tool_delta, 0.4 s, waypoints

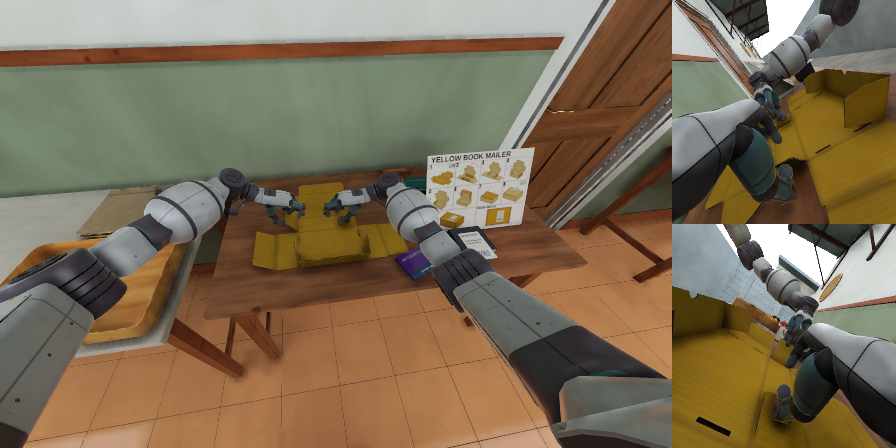R -9 646 634, -55 83 -8, -82 -56 -13, 20, tips 24 32 132, 25 90 135, 9 54 93. L -169 627 609, 31 95 5, -94 31 -15, 26, tips 24 -26 133, 25 -90 136, 9 -54 93. Base. Head -9 47. Camera 1460, 0 73 68, 100 0 0

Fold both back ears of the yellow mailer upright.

R501494507497501500516t500484502i500500500m500500499 L498494500501500500499t500500500i500499499m500500500 B500500500
